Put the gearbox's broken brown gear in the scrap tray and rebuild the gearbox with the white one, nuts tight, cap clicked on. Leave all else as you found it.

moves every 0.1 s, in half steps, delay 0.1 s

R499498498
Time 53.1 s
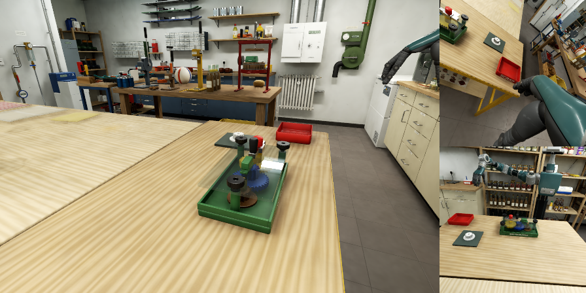C521 R629512412500600500419500559096t515488623i521606624m504606625r487607622l472604602e696484335

hold
Ri501500500r500489501l500498501
R499500496i502500500m501500500r500458494l502476507
Rm502500500r502437467l506446496
Rm502500500r503449447l507439468
Ri501500500r502476456l505461455
Rr501496479l501489465
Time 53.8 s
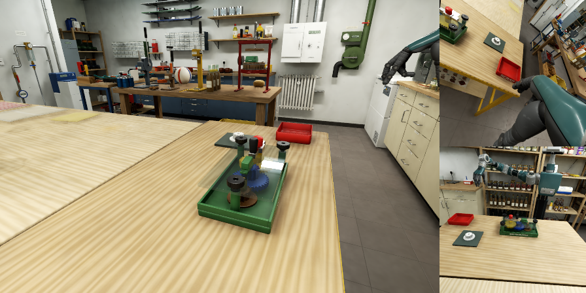C521 R629512411500600500419500559096t515488623i523606624m506606625r489543591l477550598e696484335

Rl500501483
Ri500498501r500501495
R487500491500498500500t500506501i500491501m500494500l501500497
R471504477500496500500t500511501i500486501m500488500
R448508460500494500500t500511501i500488500m500488500
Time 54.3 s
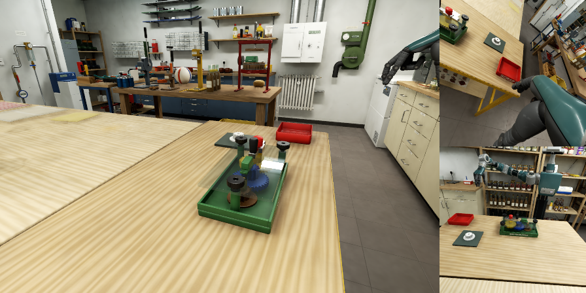C521 R628512411500600500419500558096t515489623i524602625m506605625r490540567l479539560e696484335

R430512449500492500500t500512500i500490499m500488500
R418514442500490500500t500513500i500489500m500488500
R415514438500488500500t500513500i500488500m500488500
R415514438500488500500t500513500i500487500m500488500
R415514438500490500500t500511500i500490500m500488500
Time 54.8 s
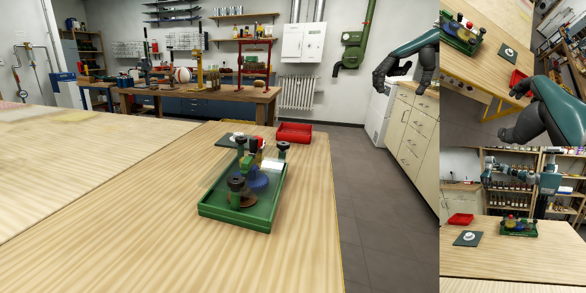C521 R610516398501600500414501551059t515509624i524582625m506585625r490540566l479539560e694485337

R415512438501490502500t500509500i500495500m500495500
R417514438501490502500t500502500i500497500m500495500
R417514440500490500500t500502500i500499500m500497500
R417514440500488500500t500502499i500497499m500497499l500500499
R415514438500488500500t501514498i499493499m500493498r500500498l500500498
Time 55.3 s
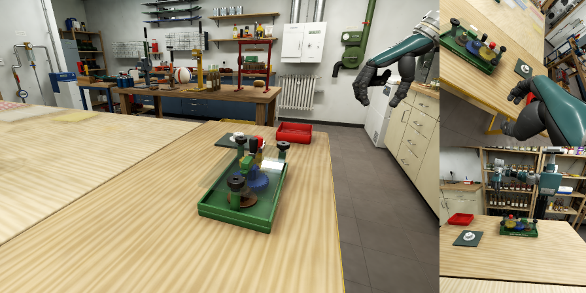C521 R587520382501600500410500543038t515519624i523572625m506573625r490540566l479539560e685489348

R415514438500490500500t500502500i500499500m500499500r500499500l500500499
R417514438500490500500t501509499i500497500m500495500r500500499l500500499
R417514438501490502500t499494501i501504501m500503501r500500501l500500501
R417512438501490502500e411542539
R419512439500490500500
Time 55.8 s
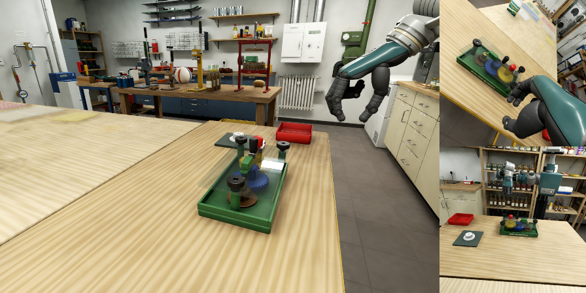C521 R564524365500600501406500533025t516528623i523568625m506568625r490540565l479539559e664504362

R426512441500490500500
R434512449500490500500t500499500
R447508458500490500500
R458506468501492502500
R475504478
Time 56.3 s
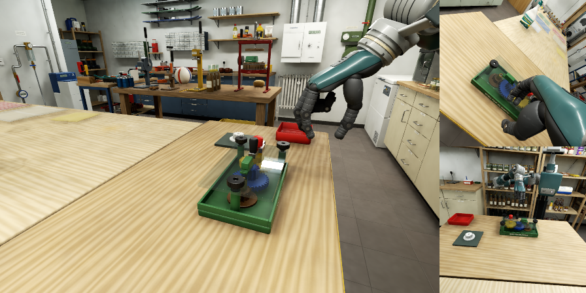C521 R544527352501600500403500524035t515522624i524571626m506572625r490540566l478539560e640512369

R491500490
hold
hold
hold
hold
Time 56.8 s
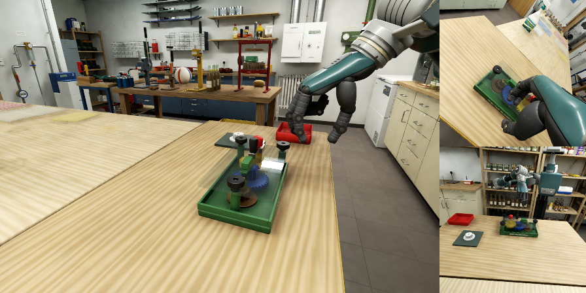C521 R541528349500600500403500523035t515522624i524571626m506572625r490540566l478539560e636513369

hold
R500500494
hold
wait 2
B501497502
B505490507
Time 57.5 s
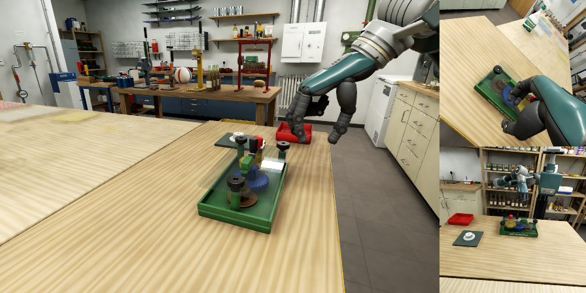C521 R541528349500600500403500523035t515522624i524571626m506572625r490540566l478539560e636513369

B511480514
B516471521
B520464526
B523459530
B525456532
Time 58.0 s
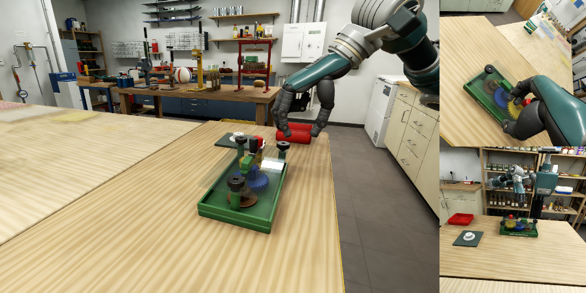C521 R536528359500600500401500516035t515522624i524571626m506572625r490540566l478539560e630513383

B526455532
B525456531
B523460529
B519466525
B514474519
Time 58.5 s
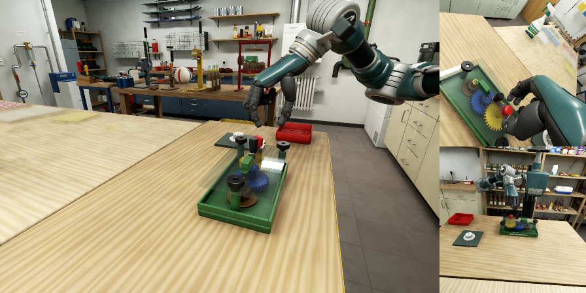C521 R524528376500600500400500504035t515522624i524571626m506572625r490540566l478539560e615513411

B509482513
B505492507
hold
hold
hold
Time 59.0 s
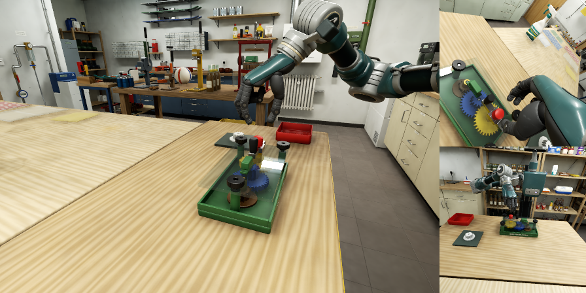C521 R521528380500600500400500501035t515522624i524571626m506572625r490540566l478539560e608513420

hold
hold
hold
hold
R501514496
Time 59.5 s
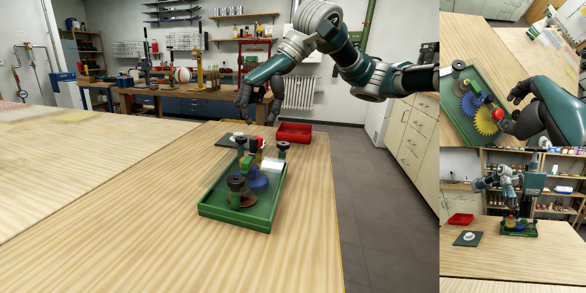C521 R521528380500600500400500501035t515522624i524571626m506572625r490540566l478539560e609513420

R501528498
R501522498
hold
hold
hold
hold
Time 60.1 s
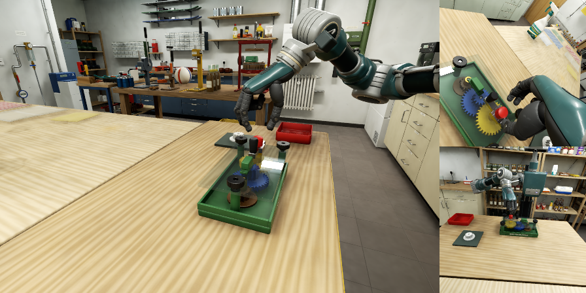C521 R521532380500600500400500501035t515522624i524571626m506572625r490540566l478539560e610515420

R501518496
R501536496499500498500t500503500i500496500m500498500
R501538496t500505500i500494500m500495500
R501530498i500494500
R501516498t500504500i500494500m500495500
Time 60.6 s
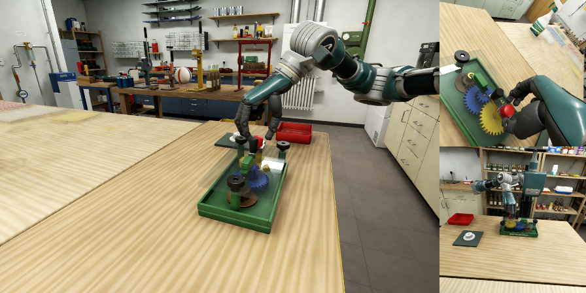C521 R521539380501600500400501501028t515525624i524567626m506569625r490540566l478539560e612517420

Rt500504500i500494500m500495500
Rt500504500i500494500m500495500
Rt500504500i500499499m500495500
R501500498t500504500m501500500
Rt501505499i499494499m500498499
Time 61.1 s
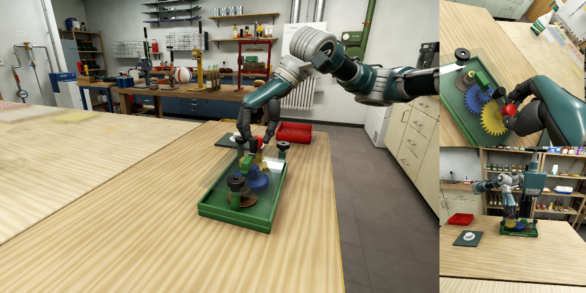C521 R521540380501600500400501501018t515530624i524563626m506563626r490540566l478539560e612517420

Rt502515495i498487497m500492496r500500498l501500498
Rt502520492i497485495m499489495r500500497
Ri497486495l501500497
Rt502521492i497486495m500490496r500500497
Rm500490496r500500497l501500498
Rt502522492m500489496r500500497l500500498
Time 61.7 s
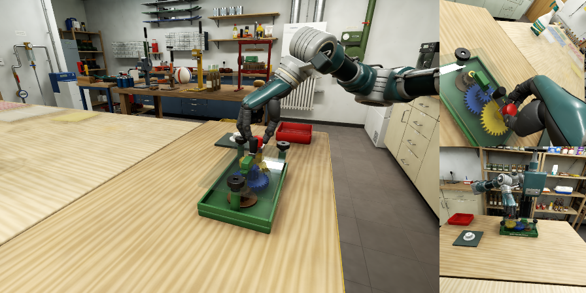C521 R521541380500600500400500501014t515532624i524560626m506562625r490540562l479539556e613517420

Rr500500497l500500498
Rt502520493m500490496l500500498
R501498498500500500500r500501497l500501498
hold
Rl500501498
Rr500501499
Rl500501499
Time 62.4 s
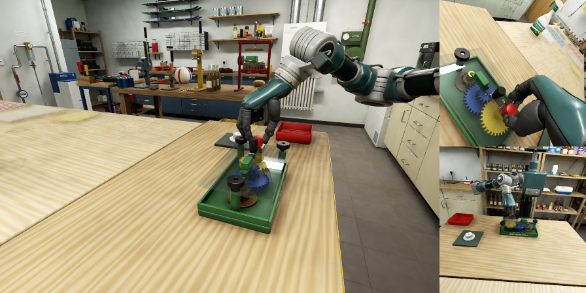C521 R521540380500600500400500501014t515532624i524560626m506561625r490541557l478541552e613517420

Rr499501499l500501499
hold
hold
Rr500502499
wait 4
R501492498
R501484498
R501478498t502522492m499489495
R501470498t502525491i497484495m499488495
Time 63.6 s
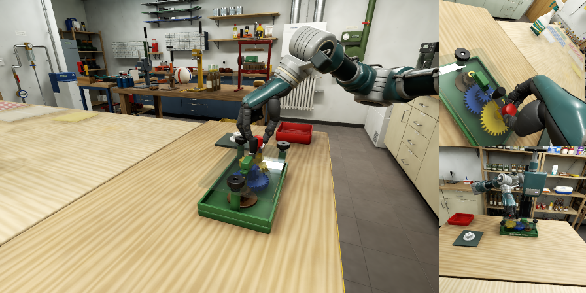C521 R521539380500600500400500501014t515531624i524560626m506561625r490543556l478542551e612517420

R501480496i497485495
R501484498t503521492i497487495m500490495
R501490498t503520493
hold
Rm500491496
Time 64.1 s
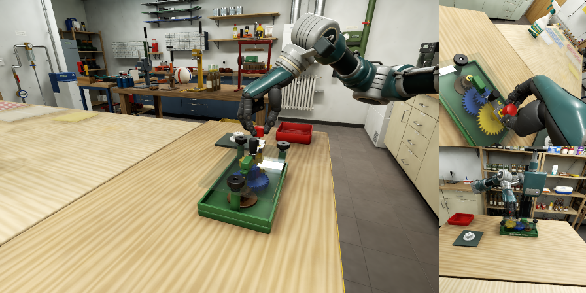C521 R521535380500600500400500501014t514532624i524560626m506561625r490543556l478542551e611516420

hold
R499496498t503519494i498488496
R498480501t503516495i498490497m500492497
R494462510t503515496m500493498
R483460538t503514496i498491497m500494498
R470472564t502513496i498491497
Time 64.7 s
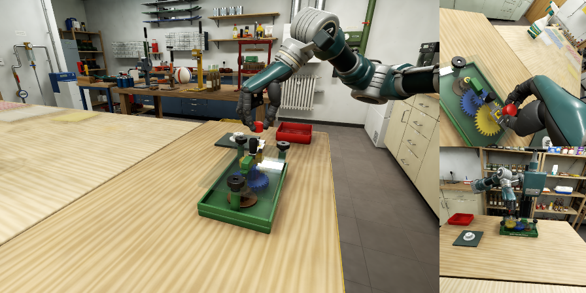C521 R520531381500600500400500501014t515531624i524560626m506561625r490543556l478542551e609515420

R463498578t502512496i498492497m500495497
R464526580t502513496
R467548575t502514496i498491497m500494498
R469558571t502516495m500494498
R471566562i498490497
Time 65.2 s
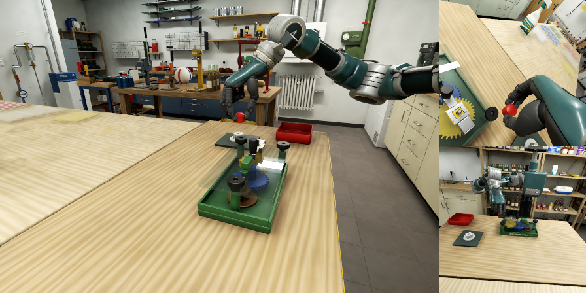C521 R511533401501600499400501501015t515531624i524560626m506561625r490543556l478542551e609515420

R475574554
R480578541e503520495
R487576528
R492566517
R496554507
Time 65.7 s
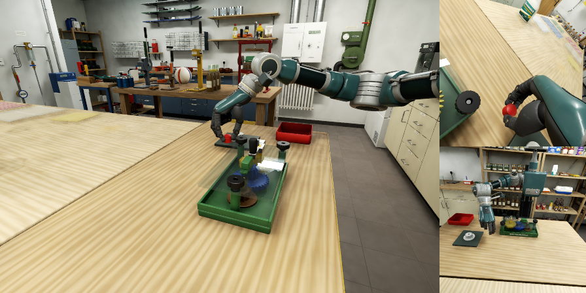C521 R504553415501600500400501501015t515531624i524560626m506561625r490543556l478542551e609521418

R500538500
R501526498t502512497i499493498m500495498
Rt500504499i500497499m500498499
Rt500499500i500501500m500501500
Rt500499500
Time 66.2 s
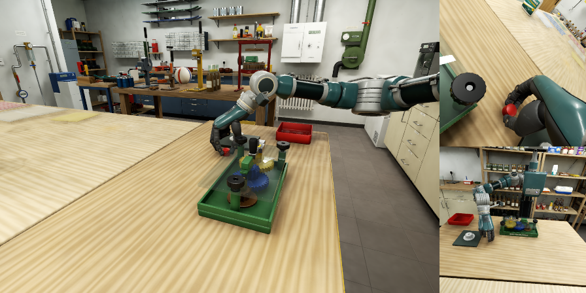C521 R504563417501600500400501501015t515531624i525560626m506561625r490543556l478542551e609524417

R501496496t500498500i499502500m500502500
R501494498t500498500i499502500m500503500
R501492498t500494500i499507500m500506500r500499501l500499501
R501482498t500492500i500511499m500509500r500499502
R501470498t500495500i500508499m500507500r500498506l501498505
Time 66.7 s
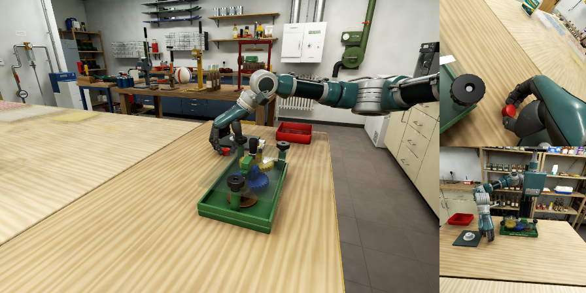C521 R504562417500600500400500501023t515527624i524564626m506565625r490543556l478541551e609524418

R501462498r500499504l501499504
R501460496m500501500r500499507
R501474498r500499505l501499503
hold
Rl500499503
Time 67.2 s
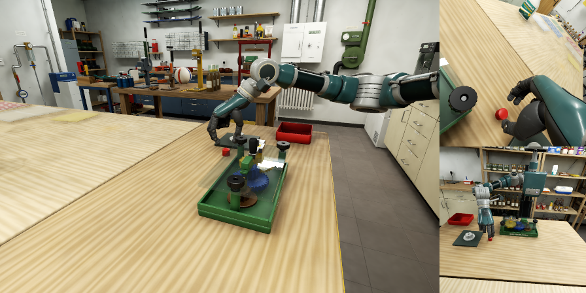C521 R504554417500600500400500501036t514522624i524572625m506572625r490541564l479539556e608522418

Rr500500501
Rl500500501
Rt500496501i499505501m500496498
Rt500486502i497516502m499483487
Rt500475501i495526501m499475471
Rt501472498i493527497m500477456
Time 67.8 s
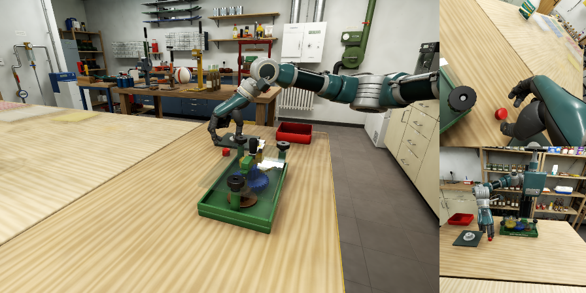C521 R504554417500600500400500501044t514513626i522583627m505561617r490540566l479538559e608522418

Rt501479497i494517496m501488467l500501501
hold
Rm501499494
Rm500500495
hold
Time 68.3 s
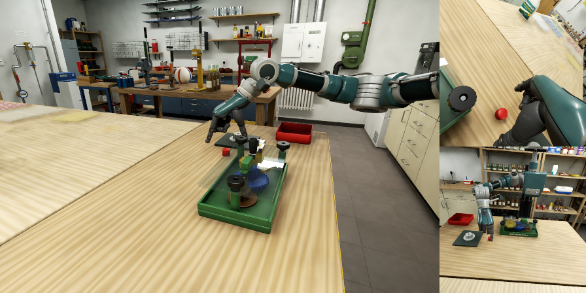C521 R504554417500600500400500501070t515488623i515604624m506543577r490540566l478539560e608522418

hold
hold
R502478491501506502500t500506502i500498501
R507456481501510502500t500512501i500493501
R516440460500516500500t500516501i500488501
R525436439500520500500i500487500
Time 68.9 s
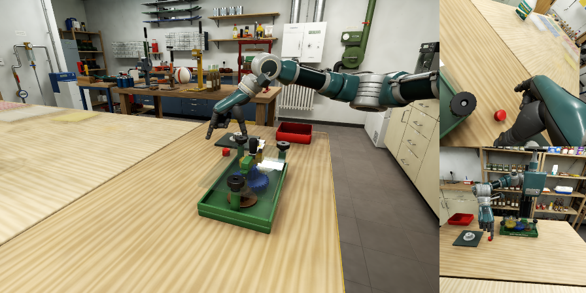C521 R504550415500600500400500505064t515493624i515601625m506543574r490540566l478539560e609521419

R531442425500520500500t500510500i500489500
R537454415500520500500t500512500i500489500
R538464411499520498500t500513500i500488500
R536470411499520498500t500503500i500498500e484490500
R532476419500520500500t500507499i500493499m500500498r500500498l501500498e479492499
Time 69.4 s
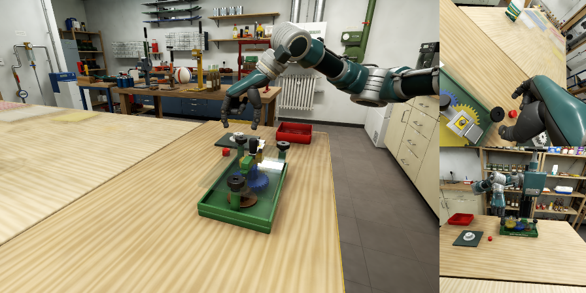C521 R513536396499600500403499524034t515513625i515581626m506543574r490540566l478539560e609517419

R529482430500518500500t500501500i500497500m500500501r499500500l501500500
R524490444499516498500t500503500m500500501r500500501
R518494458499510498500t500503500i500496500m500500501r500500501
R508498477500504500500t500510499i501489499m500500497r500500498l500500498
R504500491500502500500t499500500i499500500m500501500r500500499l500499500
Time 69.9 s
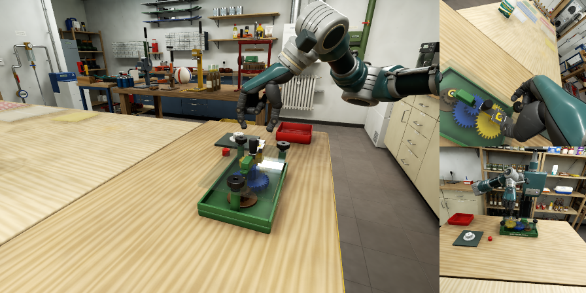C521 R520532379499600501408499538027t515518624i515576625m506543574r490540566l479539560e601516418

Rt500497500i500504500m500500501r500500501
R501498498i499506500r500500501l500500501
Rt500498500
hold
R501508496
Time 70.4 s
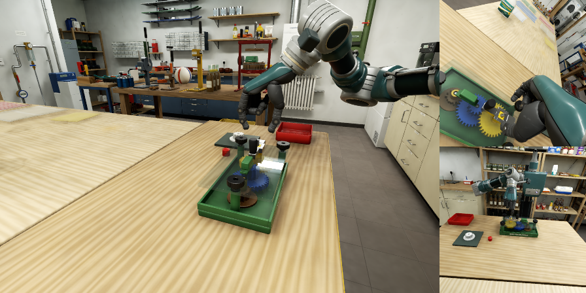C521 R520532378499600500408499539027t515518624i515576625m506543574r490540566l479539560e601516418

R500526494
R500540494
R501546496
R501542498t500505500i500496500
R501532498
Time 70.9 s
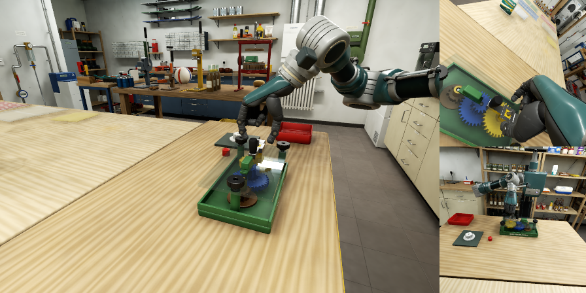C521 R520540377500600500408499539027t515518624i515576625m506543574r490540566l478539560e603520418

R501518496t500505500i500496500
R501506496t500504500i500496500
Rt500503500i500496500
Rt500503500i500496500
Rt500503500i500496500
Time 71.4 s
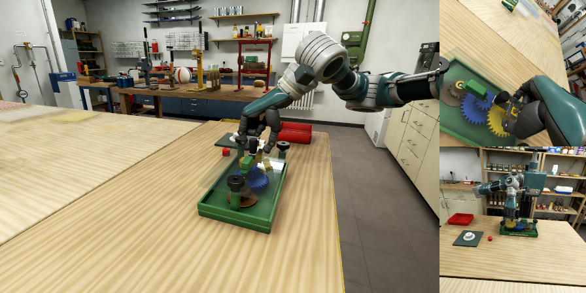C521 R520544377499600500408499539017t515524624i515570625m506543574r490540566l478539560e605521418

Rt500504500i500501500
Ri500501500
Rt500506498i501492498m500500499r500500499
Rt501513496i502482495m500500497r500500497l501500497
Rt502520493i503475492
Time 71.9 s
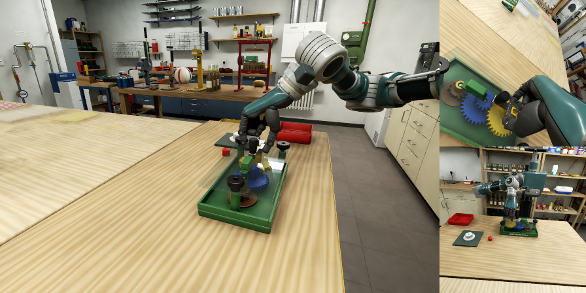C521 R520544377499600500408499539014t515528624i515570625m506543574r490540566l478539560e605521418

R501494498i503478493m500500497r500500497
R501482498m500500497r500500497l501500497
R501466498t502520494m500500497
R505454503m500500497r500500497
R511450511m500500497r500501497l500500498
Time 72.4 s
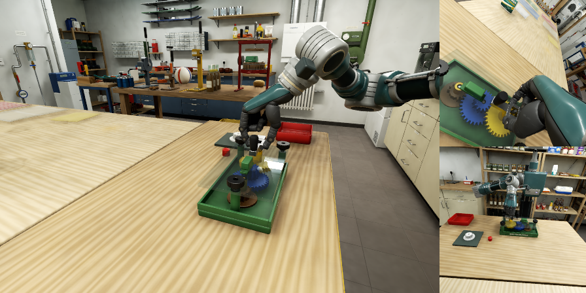C521 R520541378499600500408499539012t515528624i516567625m506543569r490540561l479539555e604520418

R525464532
R543488559t502521493m500500497r500501498l500501498
R556508578
R562520583m500501497r500501498
R559528579
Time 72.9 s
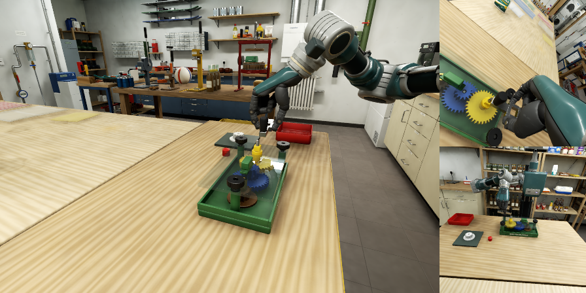C521 R529535390500600500408499539012t515528624i516567625m506543565r490541558l479540552e619514421

R556534576500500500500l500501499
R553540575m500501499r499501499
R553546573
R549554567
R543560559
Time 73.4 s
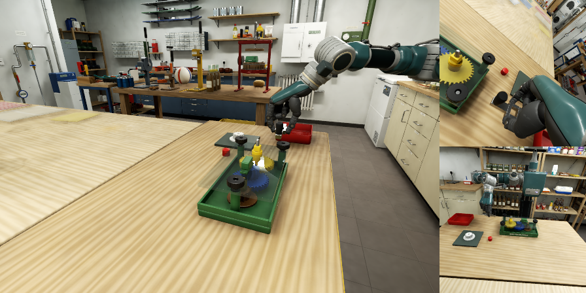C521 R544546412500600500408500539013t515528624i516567625m506545563r490542556l478541551e648499417

R532560543
R521556525
R512548513
R505534503
R501520498t501511497i501489497
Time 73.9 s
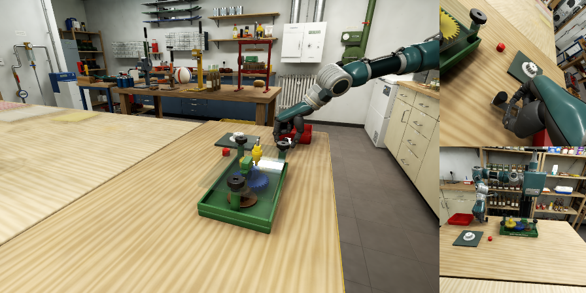C521 R552561423500600500408500539013t515528624i516567625m506545562r490542556l478541551e655492414

Rt500499500i500499500
Ri500501500
Rt500498500i500501500
Rt500498500i500502500
Rt500497500i500502500
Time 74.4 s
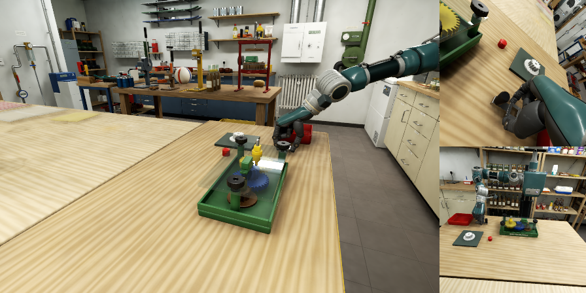C521 R552564423500600500408499539016t515526624i515569625m506545562r490542556l478541551e654492415

Rt500491500i500507500m500499504r500500503l500500502
Rt500490500i500509500m500498507r500499504l500499503
Rt500490500i500509500m500499508r501497505l501498504
Rt500493500i500507500m500500506r500499506l501498505
R501486496t500495501m500500505l500500503
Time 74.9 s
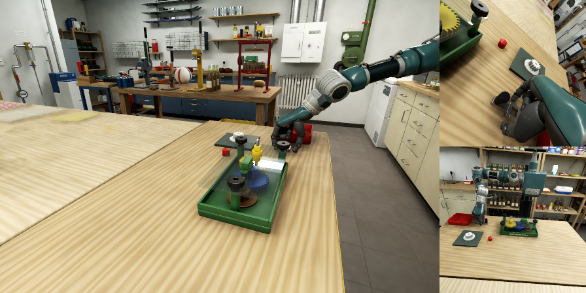C521 R552564423500600500408500539028t515517624i515577625m506543569r490541560l478540554e654492415

R501464496t500502501i500500501r500500504l500500504e509498495
R496440495500504500500t501513499i501490499m500500501r500500501l500500501
R492426492500512500500t501522497i501481498m500500497r500500498l501500498
R478432481499532498500t499500500i500498500m500500501r500500501l501500501
R456450466499560498500t499493501
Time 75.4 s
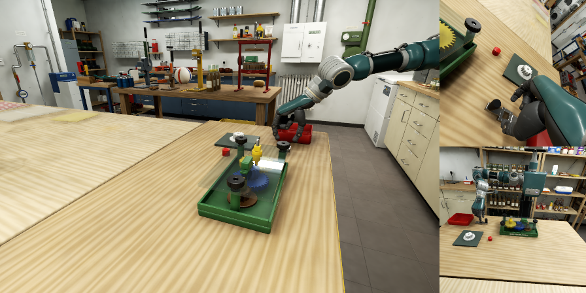C521 R551553422500600500410500543017t516525623i516571624m506543573r490540564l478539558e655492414

R441466460500582500500i499508501l500500502
R434474456500592500500e339588532
R438478455502588499500e328562516
R450482462504568499500e359536501
R467492472502548499500e403518493
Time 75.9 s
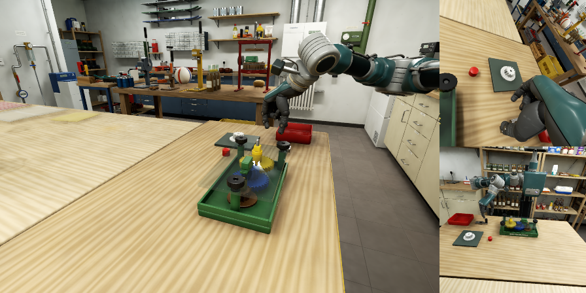C521 R537543413500600499459500591026t515518624i515576625m506543574r490540566l479539559e622512421

R475494478500540500500e426478495
R475494478499538498500e435436499
R473494476499538498500e439414496
R466492474500548500500
R461492471500560500500
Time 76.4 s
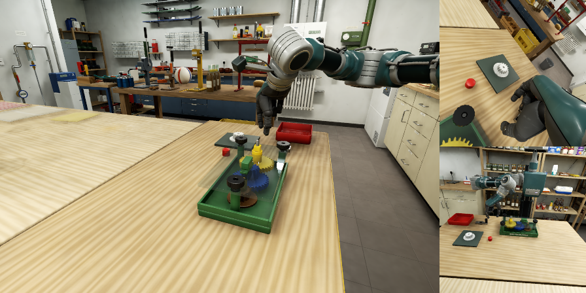C521 R529542406500600500499500600026t515518624i515576625m506543574r490540566l479539559e601503420

R458490468500568500500e410398458
R458488468500580500500e406406445
R460486467500592500500e408428436
R465488472500580500500e424454442
R473488478500558500500e449474456
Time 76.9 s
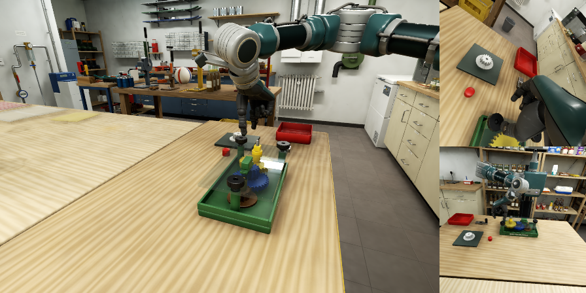C521 R517539398500600500563500577026t515518624i515576625m506543574r490540566l479539559e576479407

R488494487500530500500e473490476
R496496493500510500500
hold
hold
hold
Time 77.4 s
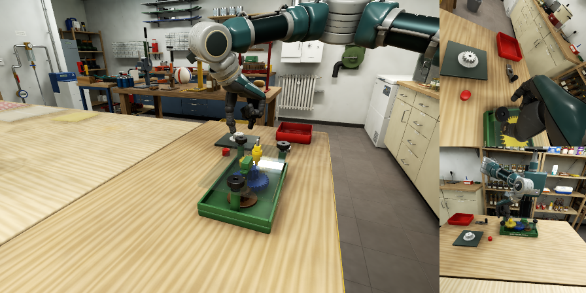C521 R513538396500600500582500557026t515518624i515576625m506543574r490540566l479539559e569475401

hold
R503500495
hold
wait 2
R499516496e492498494
R496534493t500504500i500498500e489496489
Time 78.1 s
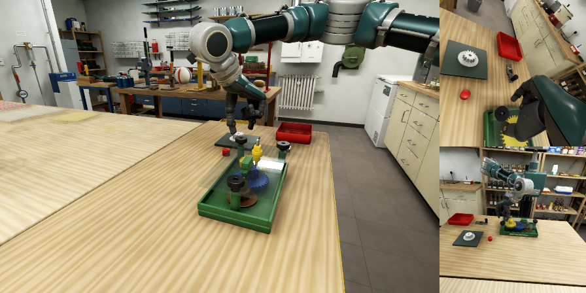C521 R513538395500600500582500557026t515518624i515576625m506543574r490540566l479539559e569476401

R496536495t500506500i500495500e489500491
R501526498e492500494
R503514497t500505500i500495500
Rt500504500i500495500
Rt500504500
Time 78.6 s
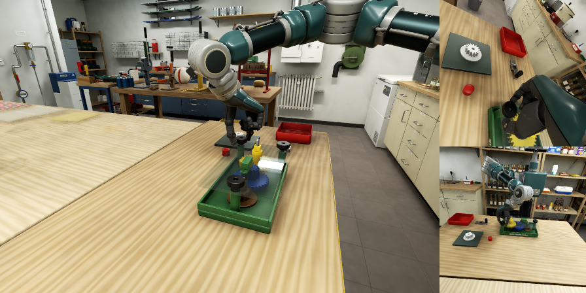C521 R512545395500600500582500557018t515524624i515571625m506543574r490540566l479539559e567475399

Rt500504500i500501500
Rt500504500i500501500
Rt500499500i500499500
R501500498500492500500t501507498i501490498m500500499r500500499
R502500499500452500500t501515495i502482495m500500497r500500497l500500497
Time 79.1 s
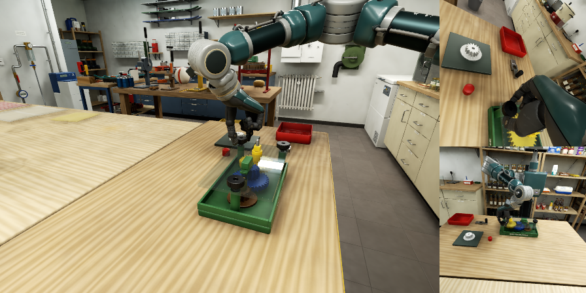C521 R512546395500600500582500558014t515528625i515571626m506543574r490540566l479539559e567475399

R501498498500406500500t502521493i503478493l501500497e536478519
R501496498501386502500m500500497r500500497
R499496498501382502500t501519494m500500497r500500497l501501498e566482536
R499496498500382500500m500500497l501500498
R499496498500382500500m500500497r500500497l500500498e589500544
